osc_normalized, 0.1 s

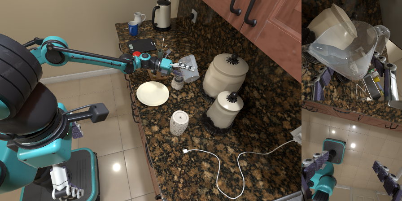R 484 -320 387, 0 0 -100, 0 -100 0, 116. L 982 77 196, 83 -56 -3, -21 -37 91, 85. Camera 600 -467 751, 18 59 -78, 96 -26 3

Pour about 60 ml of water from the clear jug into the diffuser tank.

[0.000, 0.000, 0.000, 0.000, 0.000, 0.000, -1.00, 0.000, 0.000, 0.000, 0.000, 0.000, 0.000, -0.30]
